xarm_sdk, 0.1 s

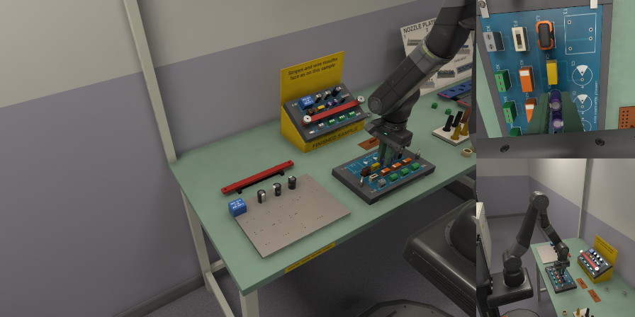R 405 -55 38, 0 0 -100, 100 0 0, 14. Base. Camera -99 684 693, 72 -33 -61, -48 -88 -8
arm.set_servo_cartesian([404.8, -55.2, 38.0, -179.8, 0.0, 90.0])
arm.set_gripper_position(111)
base.move(0.0, 0.0, 0.0)

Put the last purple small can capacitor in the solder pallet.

arm.set_servo_cartesian([404.5, -55.4, 36.6, -179.8, 0.0, 90.0])
arm.set_gripper_position(3)
base.move(0.0, 0.1, 0.0)
